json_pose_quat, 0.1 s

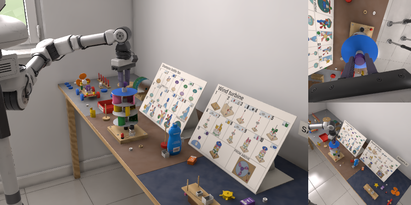R 716 -111 252, 0 0 -100, -100 -5 0, 29. Base. Camera -276 -1149 698, 71 61 -35, 65 -76 0
{"arm": {"position": [0.716, -0.111, 0.252], "rotation": [0.000, -0.725, 0.689, 0.001], "gripper": 0.029}, "base": [0.000, 0.000, 0.000]}

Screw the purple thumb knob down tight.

{"arm": {"position": [0.717, -0.111, 0.252], "rotation": [0.000, -0.507, 0.862, 0.001], "gripper": 0.023}}
